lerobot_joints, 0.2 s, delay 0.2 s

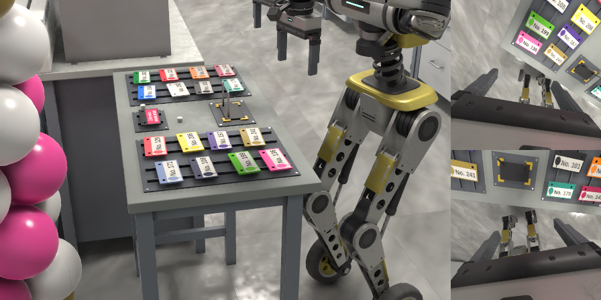R joints 113 43 -85 123 -64 97 -97, 315 -131 229, 0 0 -100, 0 -100 0, 110. L joints 121 41 -104 89 -67 98 -133, 465 209 255, 0 0 -100, 0 -100 0, 110. Torso joints 399. Base. Camera 1336 1370 765, -45 -77 -46, -86 51 -1
{"right_j1.pos": 113.4, "right_j2.pos": 43.1, "right_j3.pos": -85.4, "right_j4.pos": 123.4, "right_j5.pos": -64.2, "right_j6.pos": 97.2, "right_j7.pos": -97.2, "right_grip.pos": 100, "left_j1.pos": 121.0, "left_j2.pos": 41.0, "left_j3.pos": -103.6, "left_j4.pos": 88.7, "left_j5.pos": -67.1, "left_j6.pos": 97.7, "left_j7.pos": -133.4, "left_grip.pos": 100, "t1.pos": 398.6, "forward.pos": 0.0, "left.pos": 0.0, "turn_left.pos": 0.0}

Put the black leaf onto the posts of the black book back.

{"right_j1.pos": 113.6, "right_j2.pos": 43.1, "right_j3.pos": -85.2, "right_j4.pos": 123.7, "right_j5.pos": -64.0, "right_j6.pos": 97.2, "right_j7.pos": -96.9, "right_grip.pos": 100, "left_j1.pos": 121.2, "left_j2.pos": 41.2, "left_j3.pos": -103.5, "left_j4.pos": 89.2, "left_j5.pos": -67.0, "left_j6.pos": 97.8, "left_j7.pos": -133.2, "left_grip.pos": 100, "t1.pos": 398.6, "forward.pos": 90.6, "left.pos": 0.0, "turn_left.pos": 0.0}
